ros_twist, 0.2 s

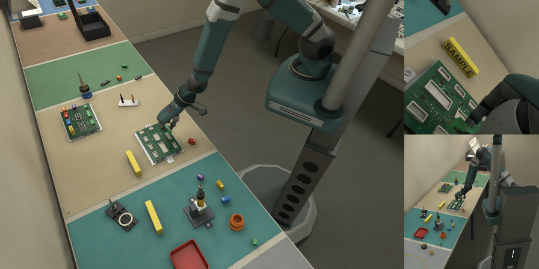R 443 357 71, 17 -11 -98, 53 85 0, 0, tips 15 37 124, 16 58 125, 7 45 63. Base. Camera -47 902 849, 35 -57 -75, -85 -53 1

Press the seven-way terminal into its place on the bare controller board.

twist: {linear: {x: 0.012, y: 0.007, z: -0.072}, angular: {x: -0.01, y: -0.03, z: 0.07}}
gripper: {position: 0.000}
thumb: {thumb_x: 0.000, thumb_y: 0.000, thumb_z: 0.000}
index: {index_x: 0.000, index_y: 0.000, index_z: 0.000}
middle: {middle_x: 0.000, middle_y: 0.000, middle_z: 0.000}
cmd_vel: {linear: {x: 0.000, y: 0.000}, angular: {z: 0.00}}
